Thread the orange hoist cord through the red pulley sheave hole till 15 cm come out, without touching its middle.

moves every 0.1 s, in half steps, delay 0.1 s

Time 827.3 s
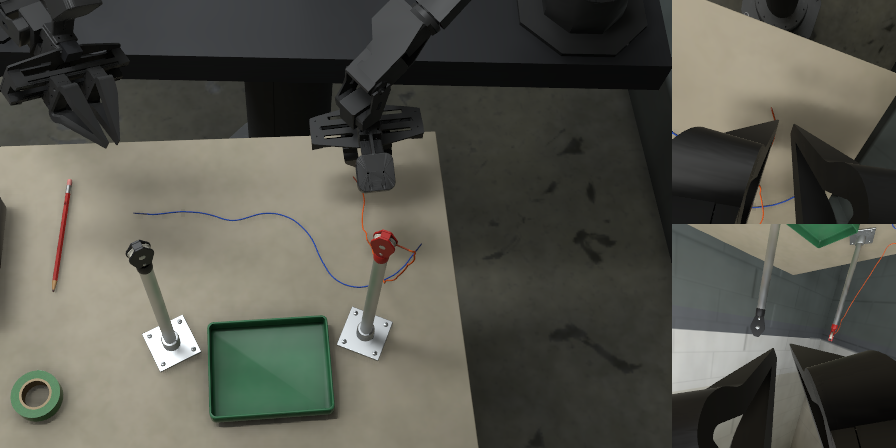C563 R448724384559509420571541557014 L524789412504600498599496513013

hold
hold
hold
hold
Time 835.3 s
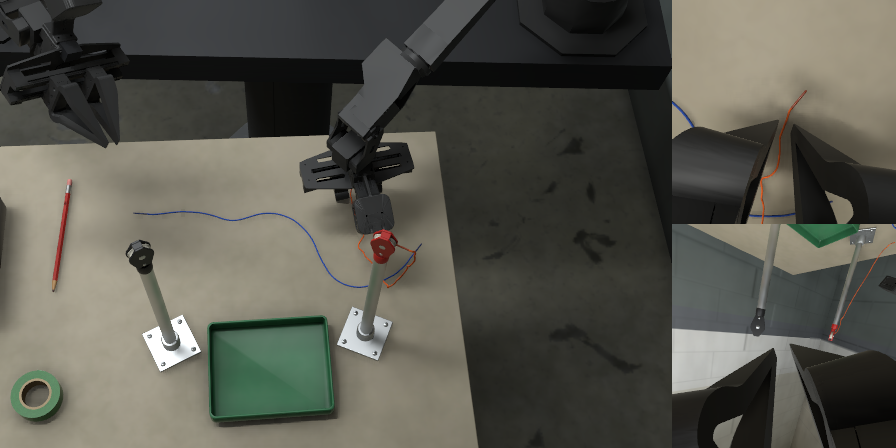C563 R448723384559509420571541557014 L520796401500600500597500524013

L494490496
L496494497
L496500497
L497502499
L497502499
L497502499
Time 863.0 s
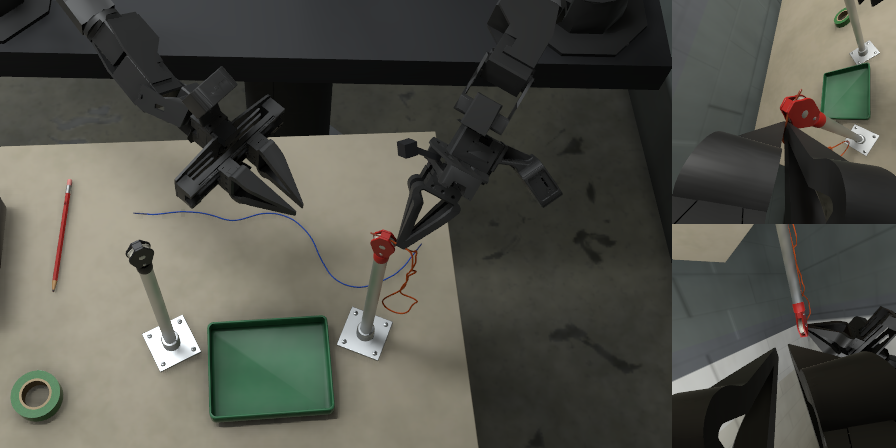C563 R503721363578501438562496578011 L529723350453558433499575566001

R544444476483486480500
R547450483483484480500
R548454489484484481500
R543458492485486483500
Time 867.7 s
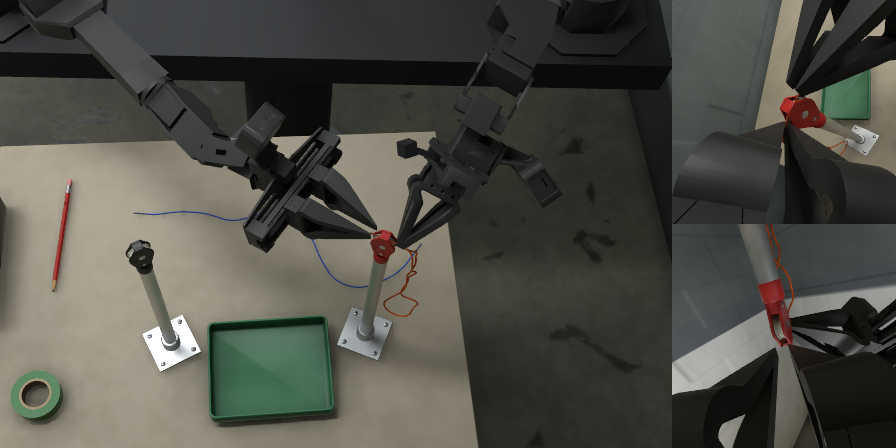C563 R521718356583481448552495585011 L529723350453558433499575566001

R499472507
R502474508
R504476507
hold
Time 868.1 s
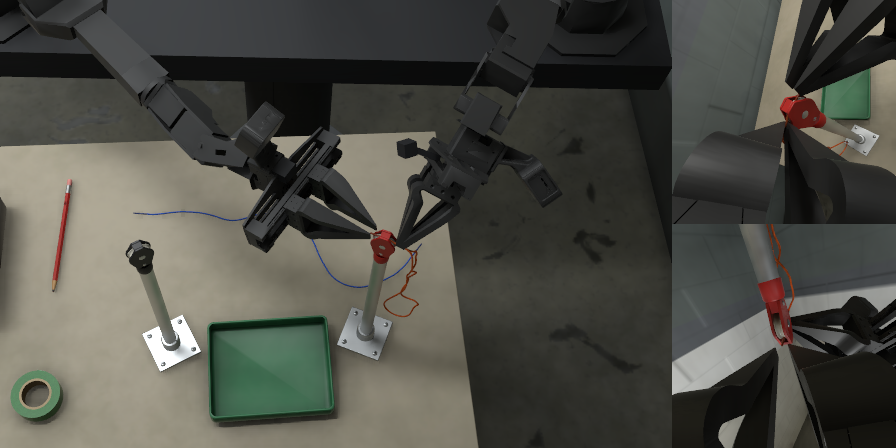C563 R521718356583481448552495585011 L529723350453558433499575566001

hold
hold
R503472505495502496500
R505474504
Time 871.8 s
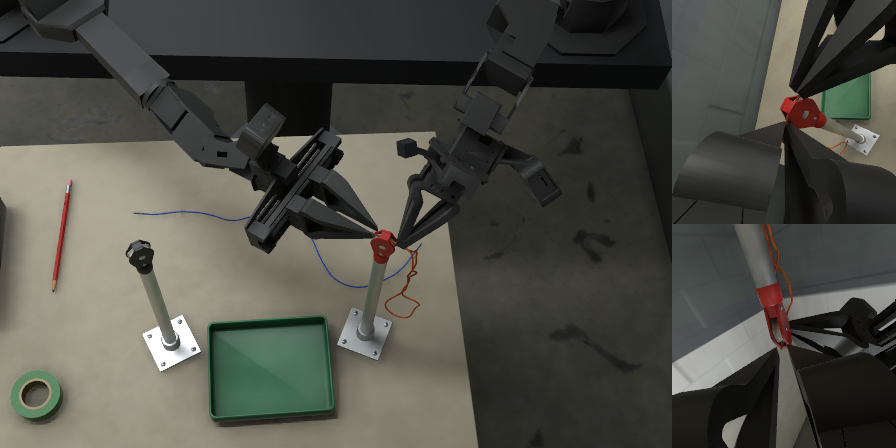C563 R521718356583480448552495585009 L529723350454558433499575566001

R496450509495500494500
R495446512
R495442512
hold
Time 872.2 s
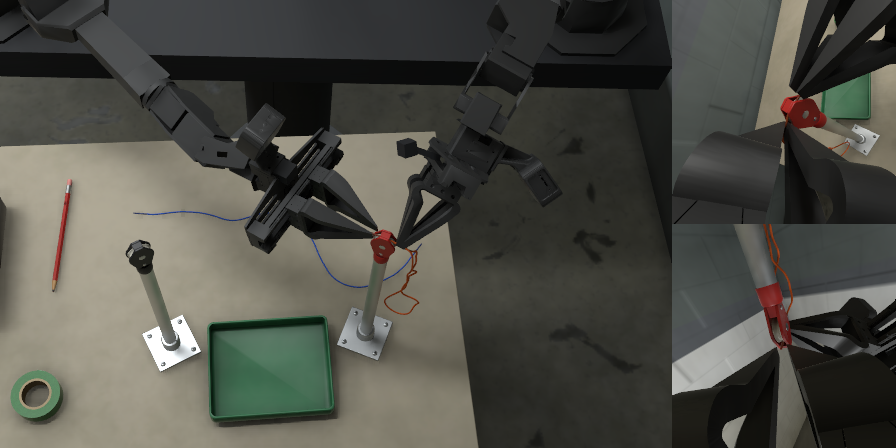C563 R521718356583480448552494585009 L529723350454558433499575566001

hold
hold
R495442512
hold
R493442513
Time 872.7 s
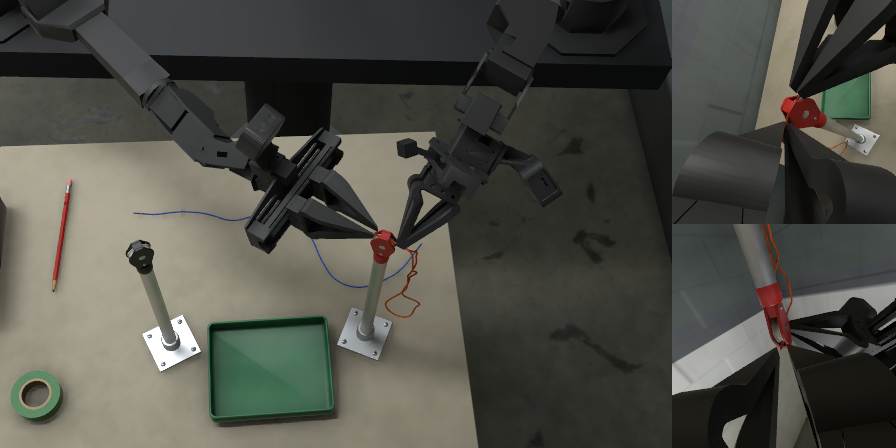C563 R521718356583480448552494585009 L529723350454558433499575566001

hold
hold
R493442513
hold
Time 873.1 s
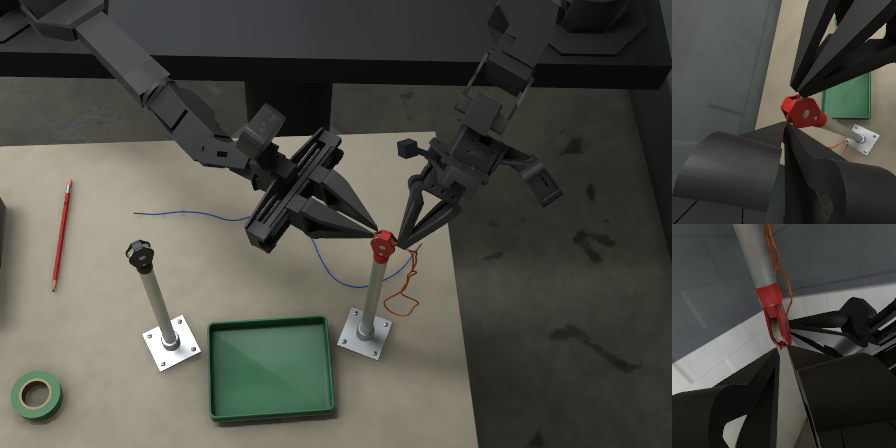C563 R521718356583481448552494585008 L529723350454558433499575566001

hold
hold
hold
hold
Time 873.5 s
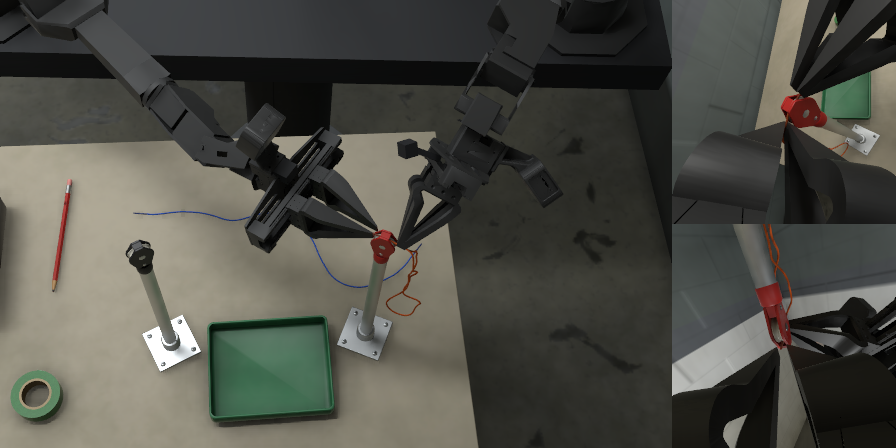C563 R521718356583481448552494585008 L529723350454558433499575566001

L501468502494500501500
hold
L500464500492500502500
L496460502492500502500
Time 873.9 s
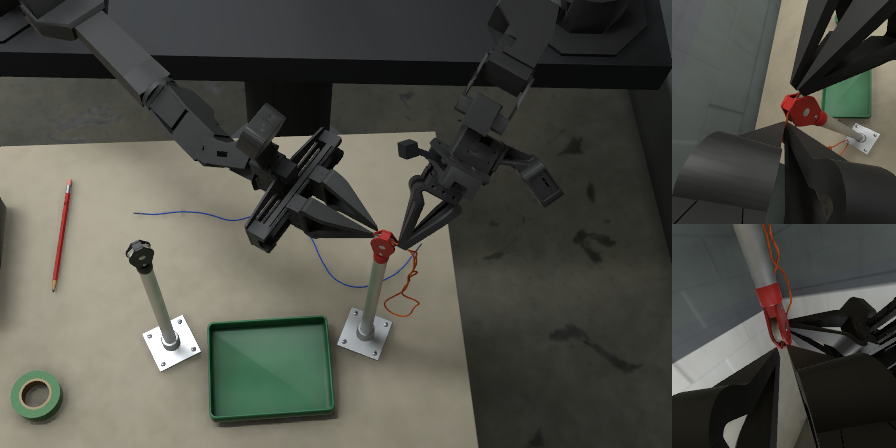C563 R521718356583481448552494585008 L529723349454558433500575566001

L496458502
hold
hold
L496466502493500504500
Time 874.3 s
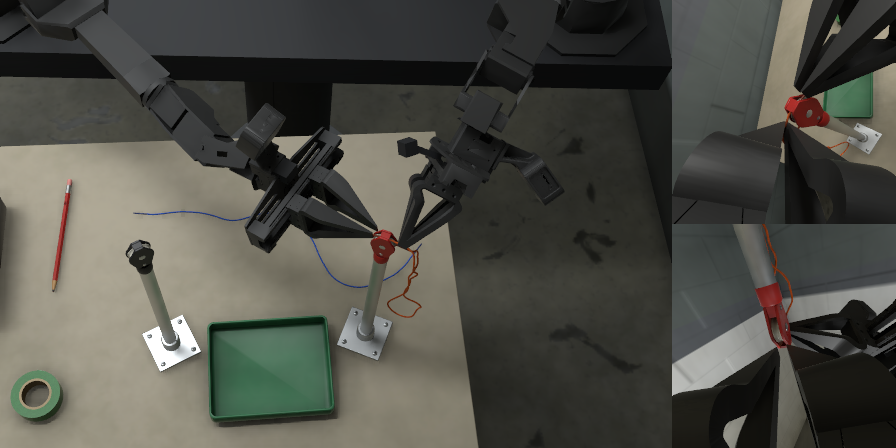C563 R521718356583481448552494585008 L529722349454558432500576565001

hold
hold
hold
hold
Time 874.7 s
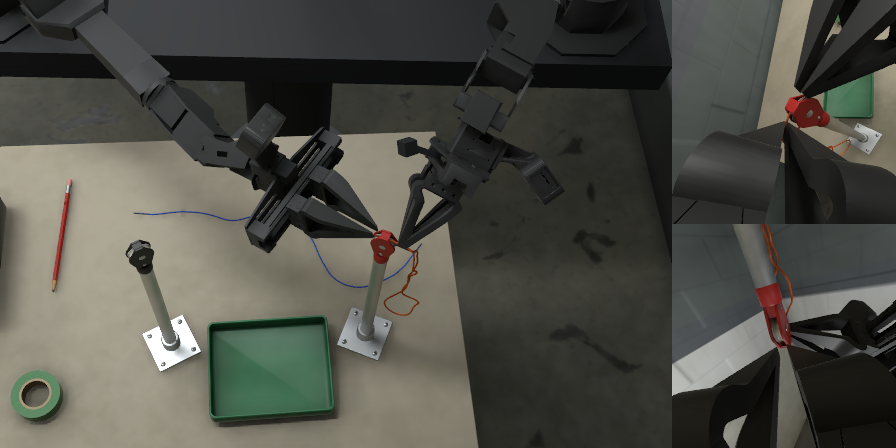C563 R521718356583481448552494585008 L529722349455558432499576565001

hold
hold
hold
hold
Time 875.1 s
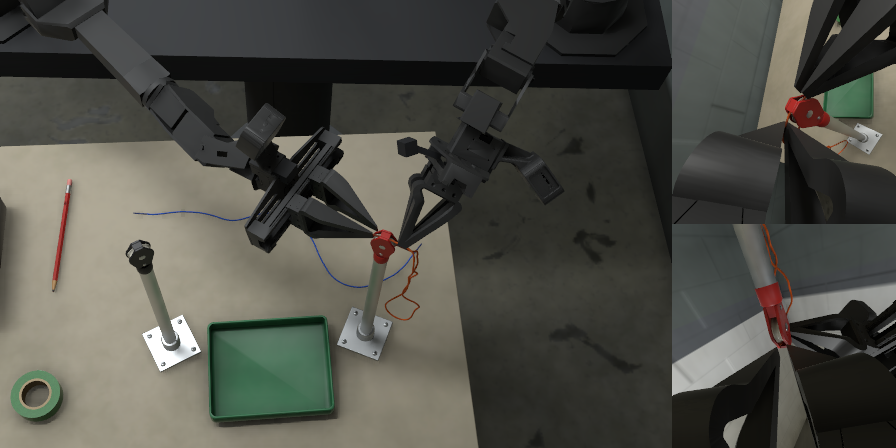C563 R521718356583481448552494585008 L529722349455558432499576565001

hold
hold
hold
hold
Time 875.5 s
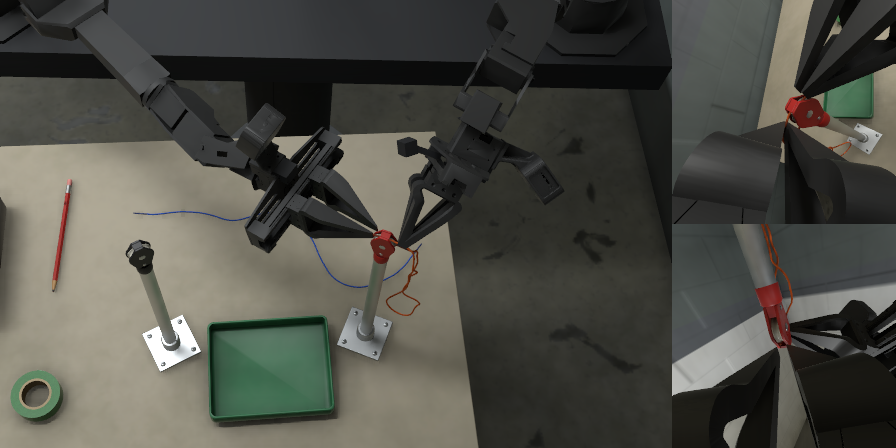C563 R521718356583481448552494585008 L529722349455558432499576565001

hold
hold
hold
hold
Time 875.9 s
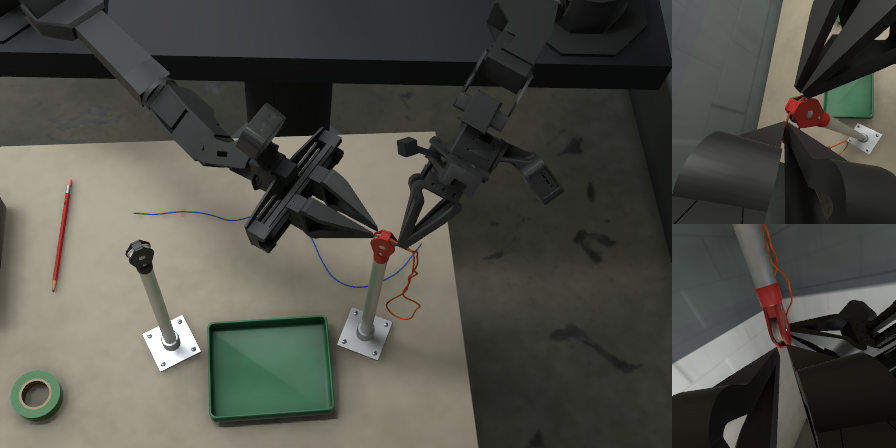C563 R521718356583481448552494585008 L529722349455558432499576565001

hold
hold
hold
hold
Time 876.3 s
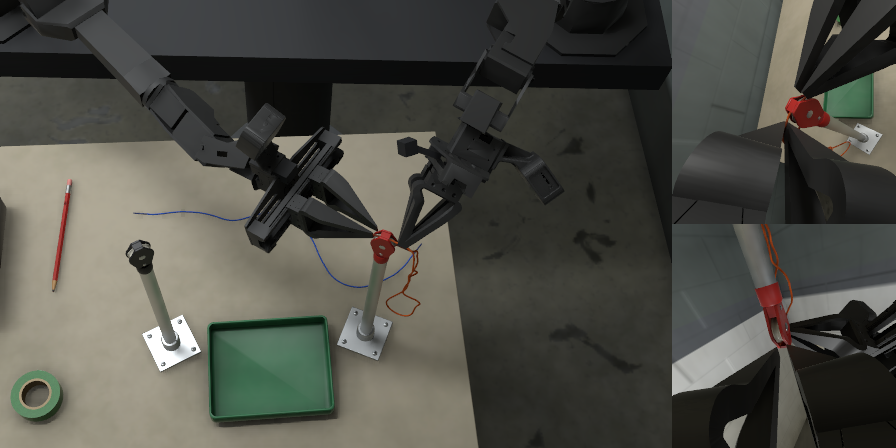C563 R521718356583481448552494585008 L529722349455558432499576565001

hold
L497470504
L495472503
L495476503495502503500
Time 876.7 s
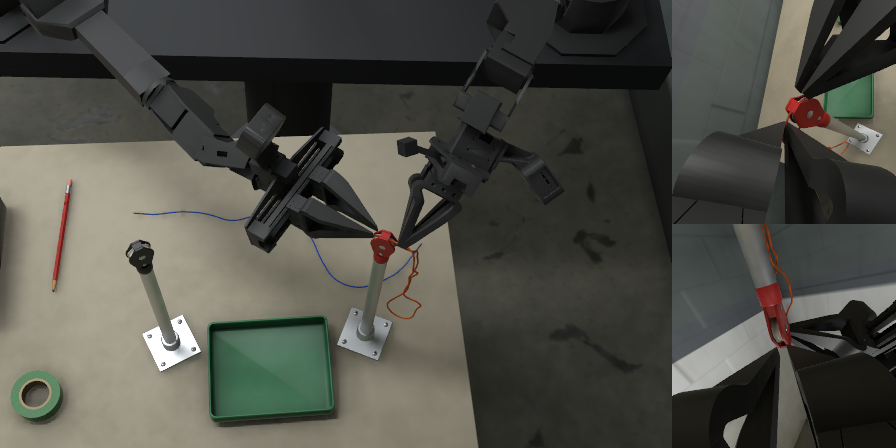C563 R521718356583481448552494585008 L529722349454557432499576565001

L495480503
hold
hold
L496480502496500502500
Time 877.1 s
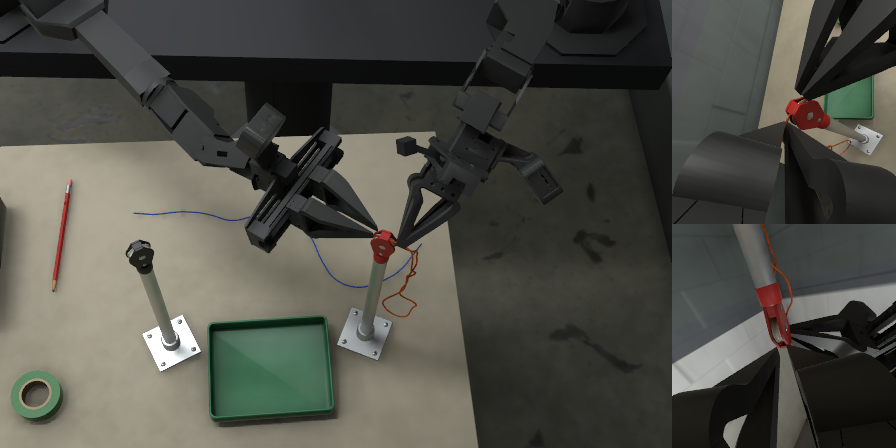C563 R521718356583481448552494585008 L529722349454557432500576565001

hold
hold
hold
hold
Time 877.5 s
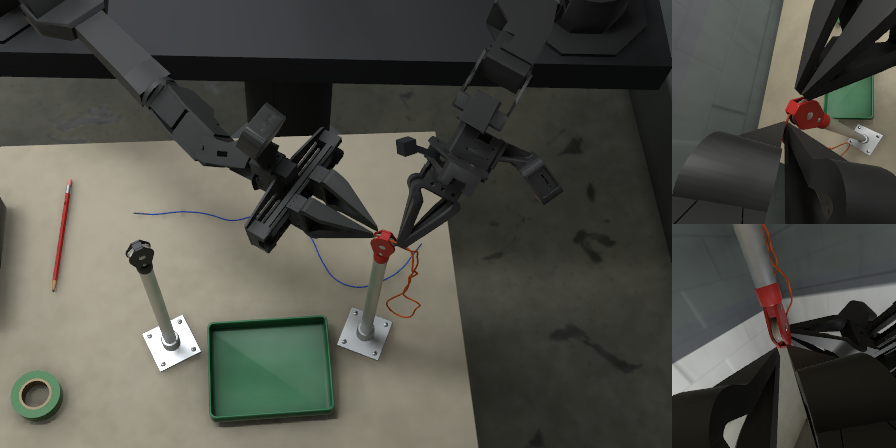C563 R521718356583481448552494585008 L529722349454557432499576565001

hold
hold
hold
hold
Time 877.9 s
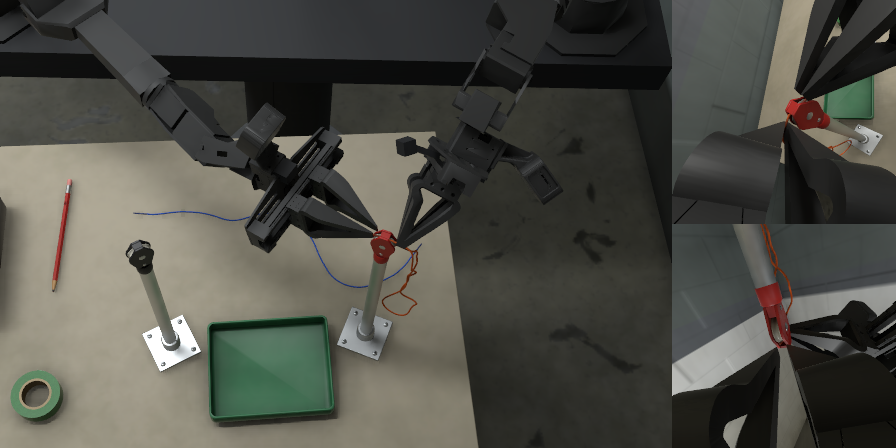C563 R521718356583481448552494585008 L529722349454557432499576565001

hold
hold
hold
hold
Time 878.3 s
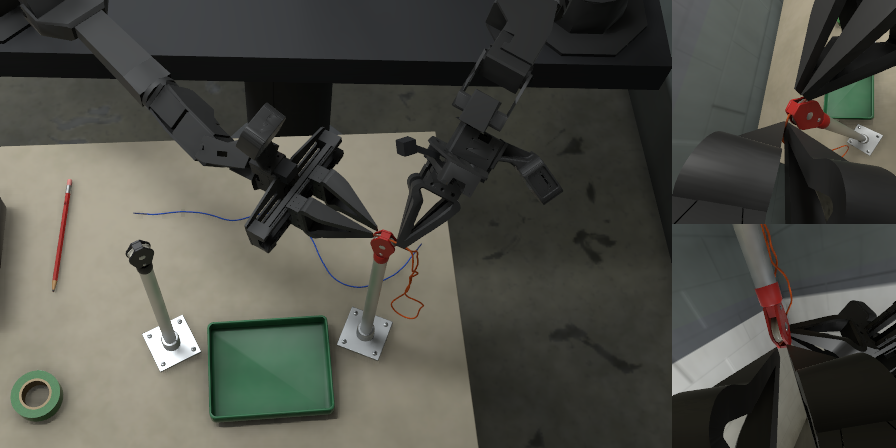C563 R521718356583481448552494585008 L529722349454557432499576565001

hold
hold
hold
hold
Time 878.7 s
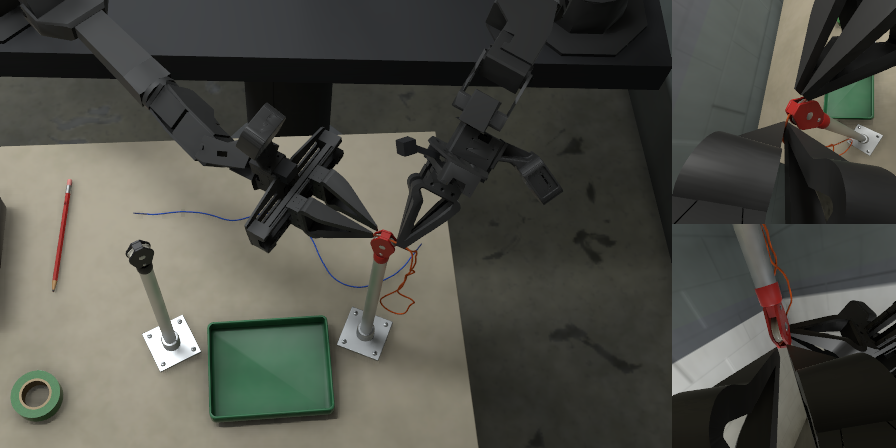C563 R521718356583481448552494585008 L529722349454557432499576565001

hold
hold
hold
hold
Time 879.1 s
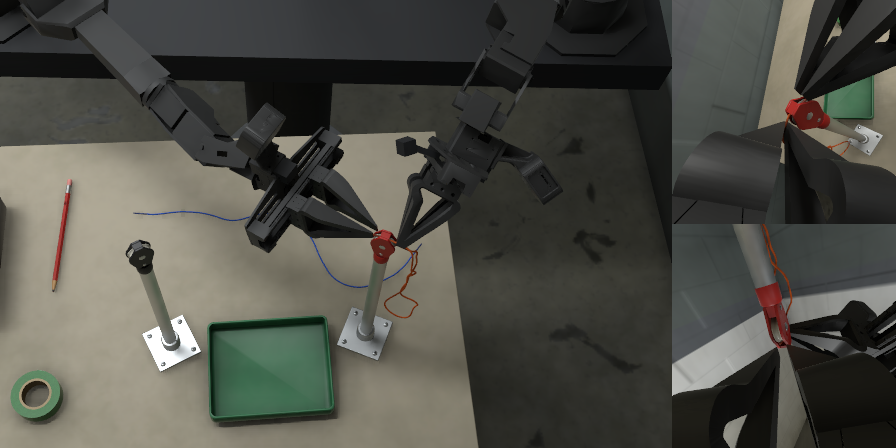C563 R521718356583481448552494585008 L529722349454558432499576565001

hold
hold
L497480504
L496484505
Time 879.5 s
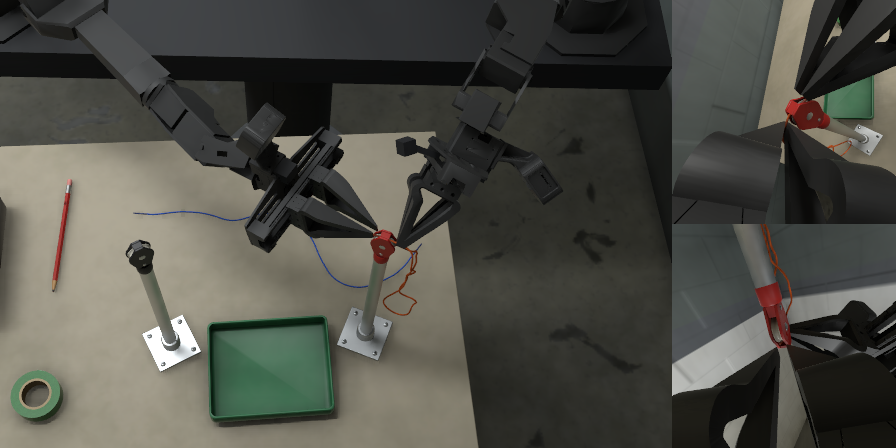C563 R521718356583481448552494585008 L529722349454558432499576565001

L496486506498502501500
L497490508500502500500
L497490508502502499500
L497490508
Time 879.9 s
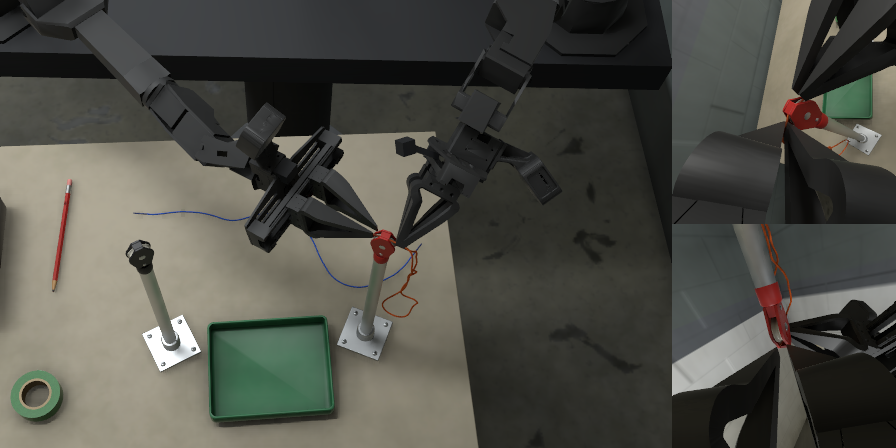C563 R521718356583481448552494585008 L529723350455559433500575566001

hold
hold
hold
hold
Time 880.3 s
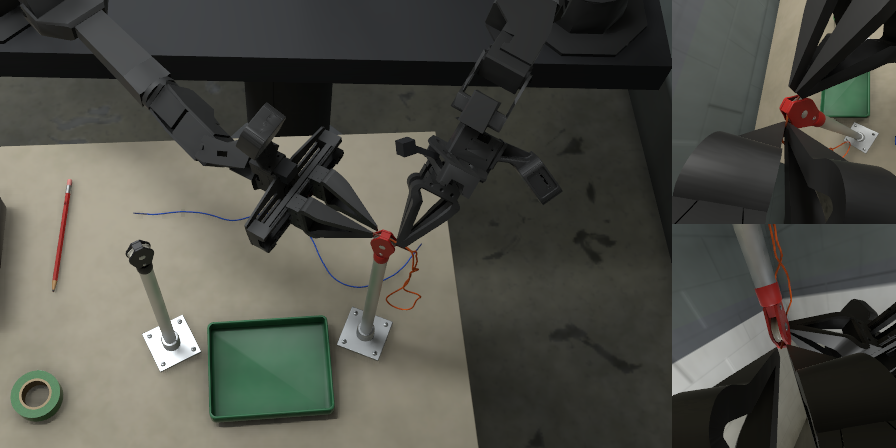C563 R521718356583481448552494585008 L529723350455559433500575566001

hold
hold
hold
hold
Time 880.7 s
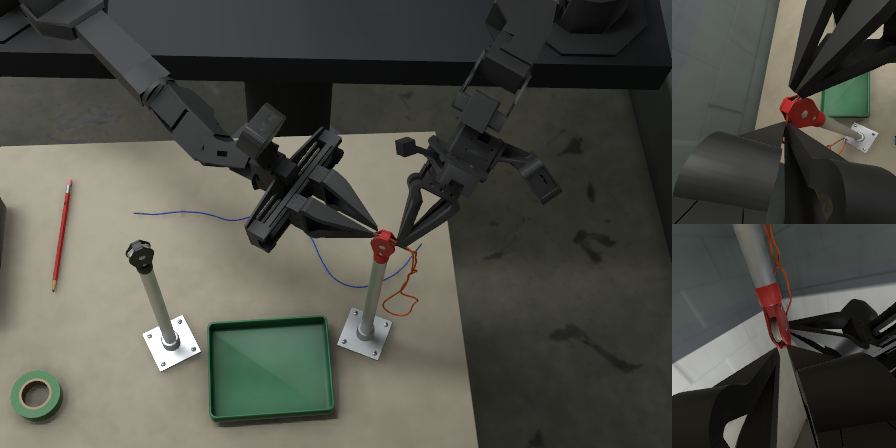C563 R521718356583481448552494585008 L529723350455559433500575566001

hold
hold
hold
hold
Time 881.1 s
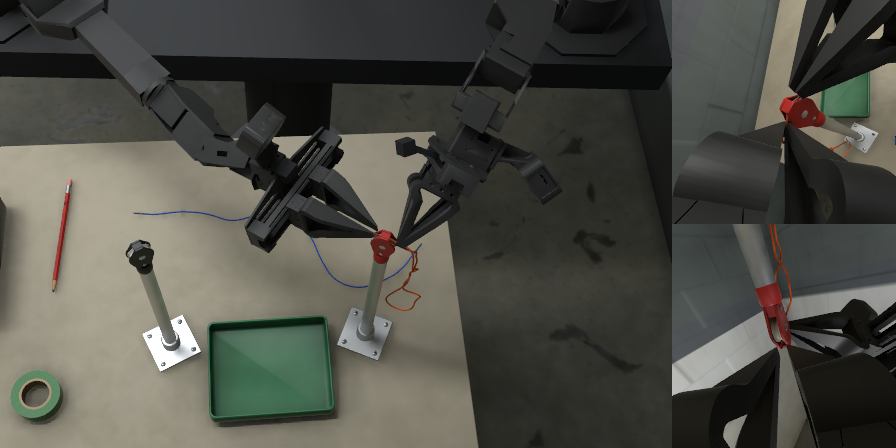C563 R521718356583481448552494585008 L529723350455559433500575566001

hold
hold
hold
hold
